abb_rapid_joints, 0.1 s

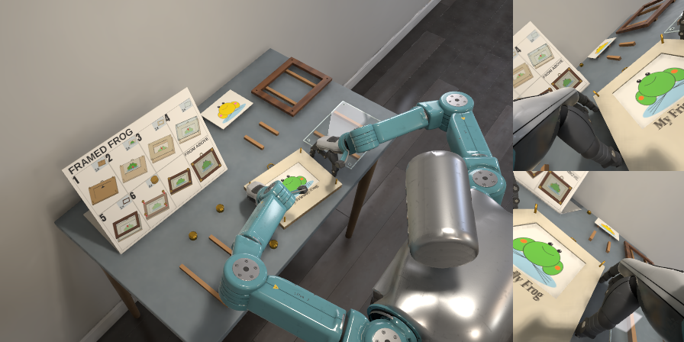R joints 93 59 -87 122 46 -75 81, 543 -240 21, 1 8 -100, 98 -20 0, 58, tips 14 -3 125, 15 97 125, 6 44 74. L joints 111 19 -107 95 59 -59 80, 593 12 26, -2 -7 -100, -98 19 1, 58, tips 15 3 124, 15 -97 125, 6 -43 74. Torso joints 187. Base. Camera 107 610 1234, 38 -46 -80, -77 -63 -1
T_ROB_R: MoveAbsJ [92.6,59.0,-86.6,122.0,46.3,-75.2,81.2], vmax, fine, tool0;
T_ROB_R: g_MoveTo 57.9;
T_ROB_R: Set_thumb [14.3,-2.9,124.5];
T_ROB_R: Set_index [14.9,96.6,125.2];
T_ROB_R: Set_middle [6.2,43.5,73.8];
T_ROB_L: MoveAbsJ [110.8,19.1,-107.0,95.5,58.9,-58.8,80.1], vmax, fine, tool0;
T_ROB_L: g_MoveTo 58.1;
T_ROB_L: Set_thumb [14.7,3.1,124.4];
T_ROB_L: Set_index [15.3,-96.8,125.3];
T_ROB_L: Set_middle [6.3,-43.3,73.8];
Set_torso [187.0];
Set_base [0.0,0.0,0.0];

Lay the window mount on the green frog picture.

T_ROB_R: MoveAbsJ [93.4,59.7,-85.8,122.3,47.7,-75.7,80.3], vmax, fine, tool0;
T_ROB_R: g_MoveTo 60.0;
T_ROB_R: Set_thumb [15.0,-4.3,124.5];
T_ROB_R: Set_index [15.4,97.6,125.2];
T_ROB_R: Set_middle [6.3,43.6,74.4];
T_ROB_L: MoveAbsJ [111.6,19.9,-106.5,96.0,59.9,-59.2,79.2], vmax, fine, tool0;
T_ROB_L: g_MoveTo 59.4;
T_ROB_L: Set_thumb [15.2,4.2,124.4];
T_ROB_L: Set_index [14.9,-97.9,125.3];
T_ROB_L: Set_middle [6.3,-43.4,73.9];
